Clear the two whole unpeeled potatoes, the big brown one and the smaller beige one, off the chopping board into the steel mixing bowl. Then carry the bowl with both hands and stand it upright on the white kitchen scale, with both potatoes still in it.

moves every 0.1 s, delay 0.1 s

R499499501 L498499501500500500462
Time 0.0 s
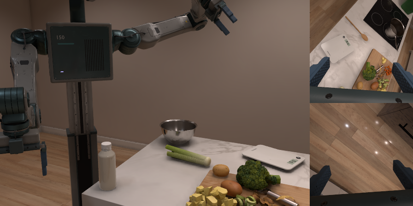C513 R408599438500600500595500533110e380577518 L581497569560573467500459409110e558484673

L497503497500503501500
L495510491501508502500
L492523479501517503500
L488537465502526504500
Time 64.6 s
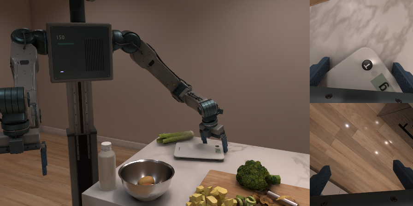C513 R408598438500600500595500533110e380577518 L573635581525595521565500424110e538583657

L488499495499499502500
L481499492497497503500
L474499488496496504500
L469499484496496505500
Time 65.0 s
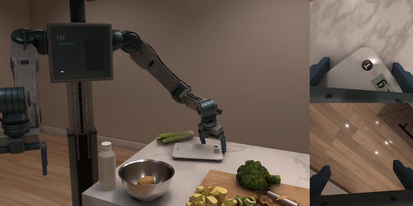C513 R408598438500600500595500533110e380577518 L570635579523595520566500425110e537584657

L466498480496496505500
L465498476495496505500
L465499473495497505500
L466499471494497506500
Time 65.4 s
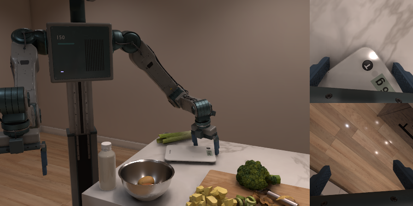C513 R408598438500600500595500533110e380577518 L558635572515598515570500429110e530592651

L468499469494498506500
L470499467494498506500
L471499465494498506500
L473499465494499506500
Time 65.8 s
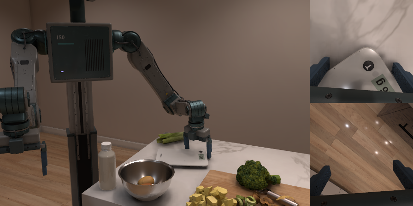C513 R408598438500600500595500533110e380577518 L549635563509599510572500430110e524597644

L475499466494500505500
L478499467494500505500
L481498470495500504500
L484498472496500503500
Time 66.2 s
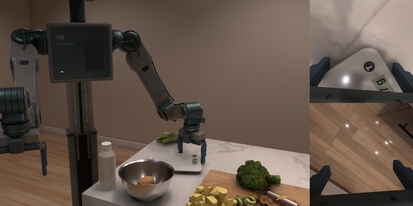C513 R408598438500600500595500533110e380577518 L540636551502600503572501431110e517602634

L486498475497500502500
L487498477
L489499479499500501500
L490499482499500501500
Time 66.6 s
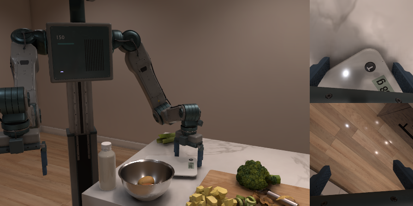C513 R408598438500600500595500533110e380577518 L535635541499600499572500431110e510605624

L493499487
L495498491
L497498495499500500500
L498499498
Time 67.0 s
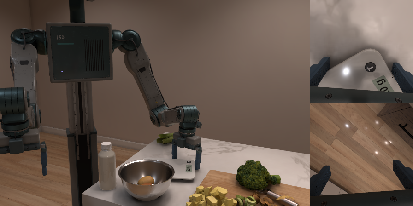C513 R408598438500600500595500533110e380577518 L533635536498600499572500430110e508606620

hold
hold
R508502503503497496460 L502496504
R519506506507494491460 L504492506499499500500
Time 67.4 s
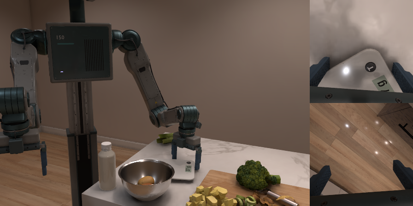C513 R408598438500600500594500533110e380577518 L533635536498600498571500430110e508606620

R539510513514489483460 L506479506496499500500
R556512520519485476500 L506469504492500499500
R571510527523483470500 L508468502482501499500
R577506530523483466500 L509474501473503498500
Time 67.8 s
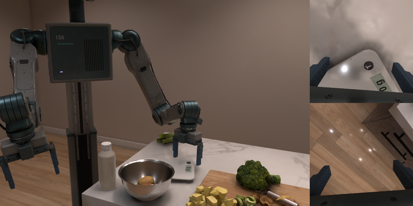C513 R420602442516598515588479542110e382574516 L534630537498600494572497431110e513604623

R580503532521487466500 L509480498467506497500
R579502531518491467460 L507482494467509494500
R575505529514495472464 L505484487472515489500
R567509524510498478500 L502486480478519483500
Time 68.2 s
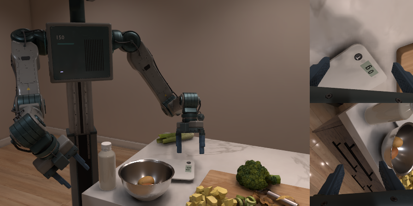C513 R448605452546577544563437545053e388566512 L538622536501592460567470432110e525597644

R551511518505500485500 L499489473486522477500
R534510511502501491500 L496491470492522474500
R517506506 L495491469497522472500
L493491470500522471500
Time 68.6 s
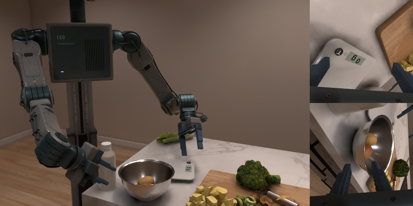C513 R469609459560561551547421539036e396557510 L538618526510580441533441426110e518601643

R500499503 L491491470503522471500
L488492470505522471500
L484491470506522472500
L478491469507522472500
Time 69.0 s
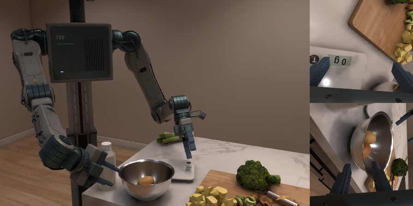C513 R470609459561561551547421539036e397557511 L535616515521577439490440421110e504608629

L470489468509523473500
R498498502 L462488469510523474500
L452486470510523477500
L446486473510522481500
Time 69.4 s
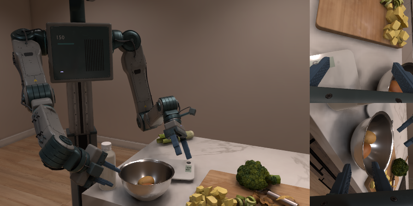C513 R470609459561561551547421539036e397557511 L525612504529575440451458424110e482612613

L452488479508517486500
L464491486506512491500
L480495494503506495500
L492497498
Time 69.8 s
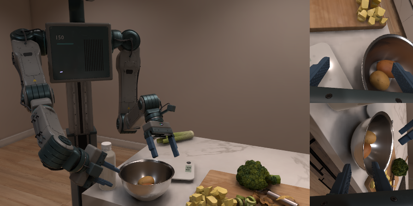C513 R469609459561561551547421539036e397557511 L509609497530576442431475432110e463611603

hold
hold
hold
hold
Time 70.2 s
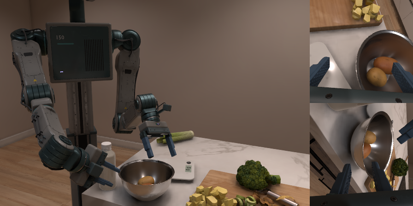C513 R470609459561561551547421539036e397557511 L508609497530576442430476433110e462611602

hold
hold
L501499501
R499498503
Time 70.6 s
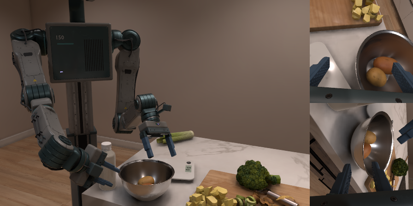C513 R470609459561561551547421539036e397557511 L508609496530576442430475433110e463611603

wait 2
L499499501
hold
L499499501500500500460
L499499501500500500460
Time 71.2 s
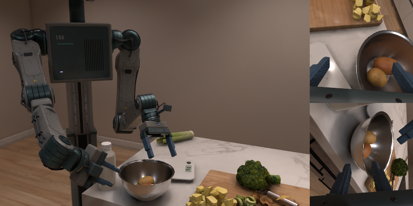C513 R470609459561561551547421539036e397557511 L509609496530576442430475433110e463611603

L500499501500500500460
L500498501500500500460
L500498501500500500460
L499498501500500500466
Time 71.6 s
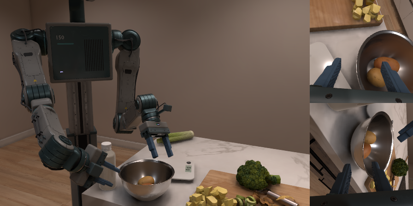C513 R470609459561561551547421539036e397557511 L509609496530576442430475433070e463611603

hold
hold
hold
R500499503 L500502500
R501500504 L500506499
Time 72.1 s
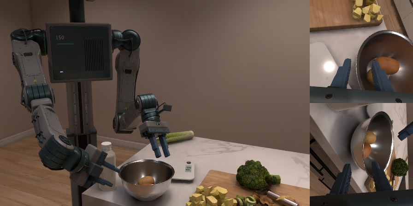C513 R470609459561561551547421539036e397557511 L509609496530576442430475433036e463611602

R504502507 L501513497500501500500
R506505509 L502519495
R508508512 L503524493
R509509512 L504525492
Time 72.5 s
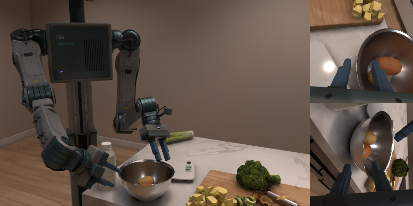C513 R472611460561561551547421539036e398558512 L509614495529576442430476433036e464611604

R510509512 L505523491
R509508512 L505520491
R507506511 L504514492
R505504509 L502509494
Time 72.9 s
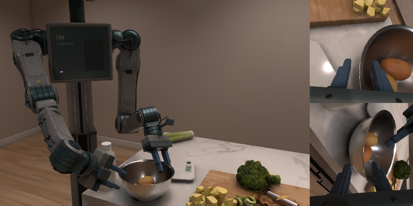C513 R475614463561561551547421539036e400558513 L511622492529576442430476433036e466611604

L501504497
L500501499
hold
hold
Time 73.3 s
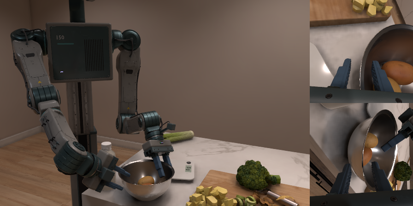C513 R477616465561561551547421539036e400559514 L512625490529576442430476433036e466611603

hold
R498498502499499500464 L499498501500500500464
hold
R499498503500500500500
R499498503
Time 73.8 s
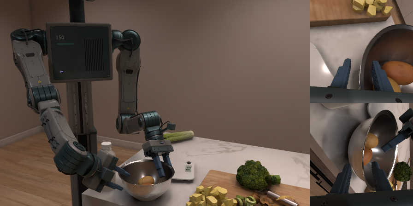C513 R477616465560561551546421540036e401559514 L512625490529576442430476433036e466611603

hold
L500499501
hold
hold
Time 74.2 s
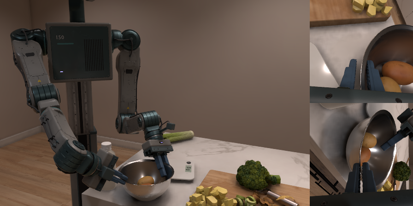C513 R477615465561560551546420539004e401558513 L511624490529576442430476433017e466611603

R498497502 L500496501
R498491503 L500492501
R499483503499499501500 L500484502
R500476506 L500477505
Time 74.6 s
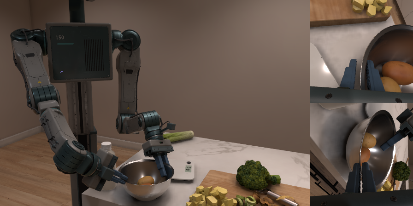C513 R477614465561560552546420539003e400562515 L512624490529576442430476433017e467611603

R503475511499497500500 L501476513500497500500
R506478517499495501500 L502478522500495500500
R511484523499492501500 L504484531499492501500
R514490527499490501500 L506490536499490500500
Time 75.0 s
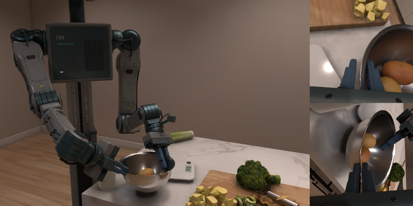C513 R479606468558561554545421541003e403564518 L512616495531576443432475431017e466611605

R516495529499490501500 L507495539499490500500
R516497530499490501500 L507497539500490500500
R515499530499490501500 L506498539500490500500
R515500530500490501500 L505499539500490500500
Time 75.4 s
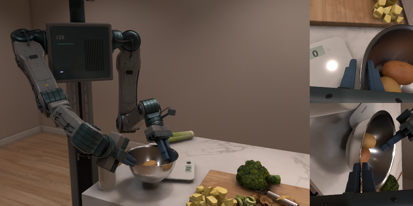C513 R485605478551561560540421547003e408564522 L515615508537576446441474423017e466614615

R514501529500490500500 L505500537500490500500
R514501528499491500500 L505501535500491500500
R513502527499492501500 L505502533500491500500
R512503526499493501500 L504503531500492500500
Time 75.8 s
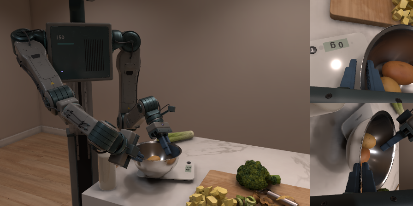C513 R490606487544561566534421551003e413562525 L517616520543576451450474417017e465615625

R511504524499493500500 L504503528500493500500
R509505521500494500500 L503505525500493499500
R507507517500495500500 L502506520
R504508513 L501507514500496500500
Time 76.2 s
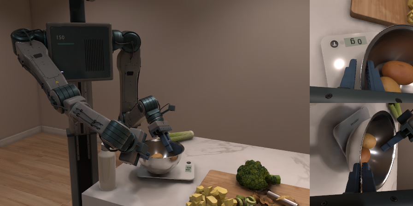C513 R494607494539561569530421553003e416561527 L519618529546576454456474414017e466615632

R502506508499498501500 L500506508
R500505504 L499504504
L499502501
hold
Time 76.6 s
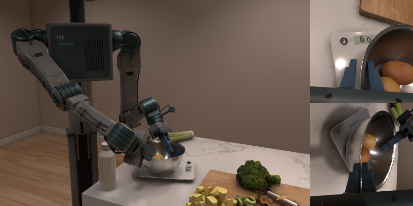C513 R496610497537561570529421554003e418558526 L520620533547576455459474413017e466615636

hold
hold
R499499501500500500500
hold
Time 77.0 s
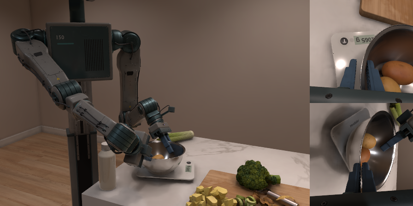C513 R496610497537561570528421554003e418557526 L519620533547576455459474413017e466615636

hold
hold
R498499501500500500500
hold
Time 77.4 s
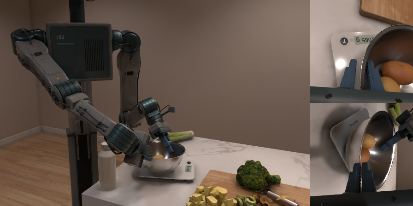C513 R496610497537561570528420554003e418557526 L520620533547576455459474413017e466615636

hold
hold
R498498501500500500500
hold
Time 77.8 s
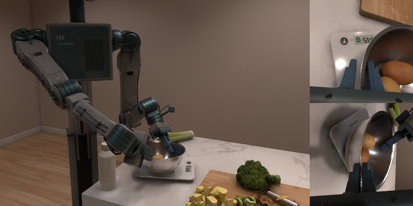C513 R496610497537560571528420553003e418557526 L520620533547576455459474413017e466615636

hold
hold
R498499501499500500533
hold
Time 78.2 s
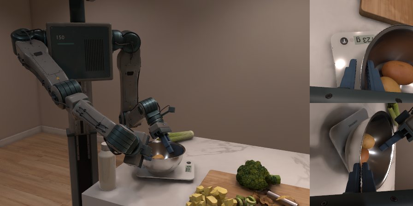C513 R496610497538559571528420553003e418557526 L520620533547576455459473413017e466615636

hold
L499501500501499500500
hold
hold
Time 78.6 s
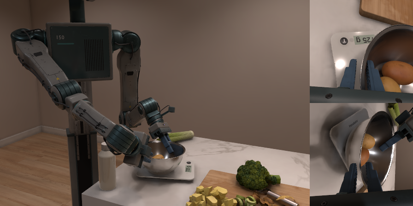C513 R496610497538560571528420553036e418558526 L519620533547576455459474412017e466615636

hold
R497497499499500501500
R495496495498500502500 L499501501
R492492486496502500500 L500501502
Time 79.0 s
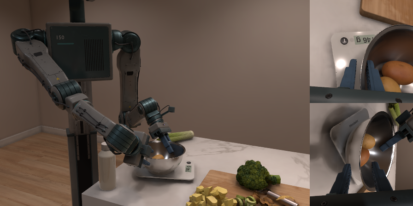C513 R496610497537560571528420553036e418558526 L519620533547576456460474412017e466615636

R490488477494504498500 L502501504
R491491469488509494500 L506501508501501499500
R492496463483513491500 L510500513
R486500461479517490500 L514500517
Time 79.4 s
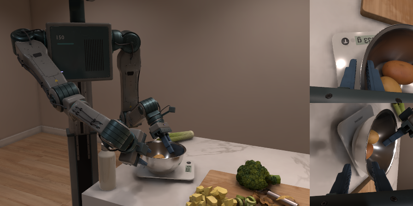C513 R493607488544566561529425559036e414565528 L521621534547576455459474413017e470615639

R476497461478519491500 L516499520500501500500
R462494463480521494500 L517499520
R451490464482521496500 L516499519500502500500
R445488466485520497500 L512499515
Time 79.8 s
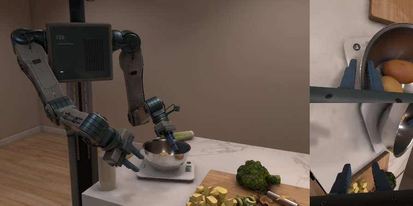C513 R484606474561573531538439569036e405581536 L527621541547576455458474413017e483613648

R442487467486519498500 L508499511
R441487469487519499500 L504499506
R440487470487520499500
R439487472486520499500
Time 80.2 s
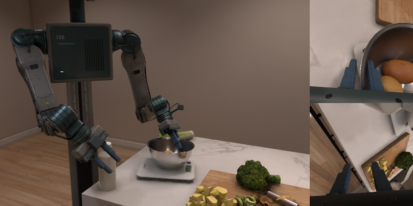C513 R467603464567574506552449569036e396590540 L530621544546576454457474414017e488611652

R438488473485520499500
R439489475485520500500
R442490478486519500500
R453492483488515500500
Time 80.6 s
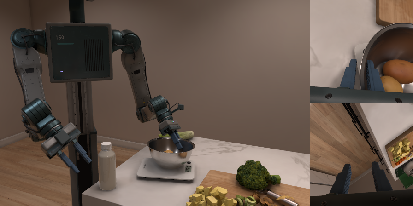C513 R445599454565572476567460562036e382598544 L530621544546576454457474414017e489611653

R466494488491511500500
R481496494
R492498498498503500500
hold
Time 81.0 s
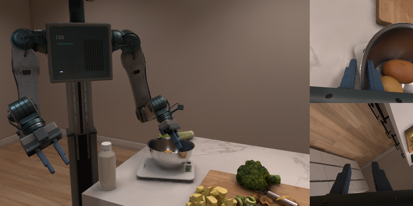C513 R431597449560568458576466555036e372602547 L530621544547576454457474413017e489611653

R499499501
hold
hold
hold
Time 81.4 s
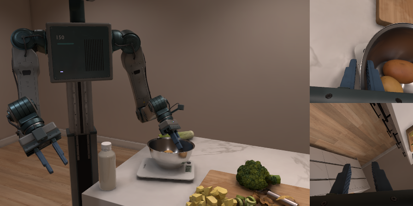C513 R431596449560568458577467555036e372602547 L530621544546576454457474414017e489611653

hold
R499498501
hold
hold
